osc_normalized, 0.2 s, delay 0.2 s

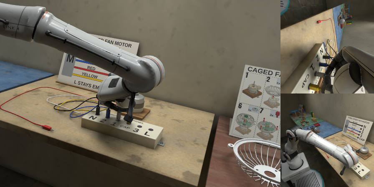R 555 -389 79, 71 2 -71, -2 100 0, 0, tips 24 57 153, 26 77 158, 9 62 95, -14 58 84, -30 58 76. Base. Camera -211 -757 444, 88 35 -33, 40 -91 13

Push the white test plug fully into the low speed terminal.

[-0.004, 0.004, -0.039, 0.000, 0.000, 0.000, 1.00, 0.000, 0.000, 0.000, 0.005, -0.006, -0.006, 0.000, 0.004, -0.008, 0.000, 0.000, 0.000, -0.002, 0.003, -0.006, 0.000, 0.000, 0.000]
